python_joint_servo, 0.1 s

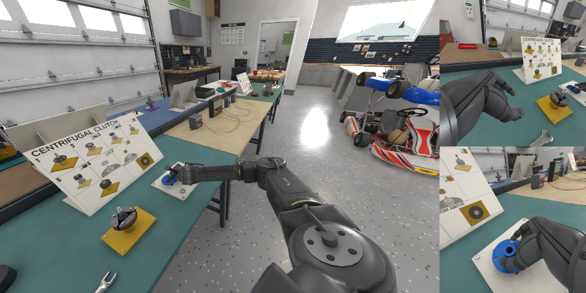R joints 62 48 -79 91 18 -46 130, 666 -217 38, 51 51 -69, 71 -70 0, 25, tips 12 14 104, 12 66 106, 6 37 62, -8 34 55, -18 33 50. L joints 66 97 -68 139 68 -31 88, 432 232 202, 20 -72 -67, -97 -26 -1, 18, tips 13 -18 105, 12 -61 106, 5 -37 62, -8 -33 55, -18 -33 50. Torso joints 654. Base. Camera 120 -59 545, 63 -55 -55, -66 -75 0
right.servo_j([1.080, 0.839, -1.383, 1.588, 0.318, -0.808, 2.274])
right.gripper.move(0.025)
right.move_thumb(0.012, 0.014, 0.104)
right.move_index(0.012, 0.066, 0.106)
right.move_middle(0.006, 0.037, 0.062)
right.move_ring(-0.008, 0.034, 0.055)
right.move_little(-0.018, 0.033, 0.050)
left.servo_j([1.150, 1.686, -1.185, 2.429, 1.183, -0.547, 1.539])
left.gripper.move(0.018)
left.move_thumb(0.013, -0.018, 0.105)
left.move_index(0.012, -0.061, 0.106)
left.move_middle(0.005, -0.037, 0.062)
left.move_ring(-0.008, -0.033, 0.055)
left.move_little(-0.018, -0.033, 0.050)
torso.move(0.654)
base.move(0.000, 0.000, 0.000)

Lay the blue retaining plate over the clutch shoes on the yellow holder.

right.servo_j([1.065, 0.832, -1.382, 1.573, 0.301, -0.798, 2.282])
right.gripper.move(0.019)
right.move_thumb(0.012, 0.018, 0.104)
right.move_index(0.012, 0.060, 0.106)
right.move_middle(0.006, 0.036, 0.061)
right.move_ring(-0.008, 0.034, 0.056)
left.move_index(0.013, -0.061, 0.106)
left.move_little(-0.018, -0.033, 0.049)
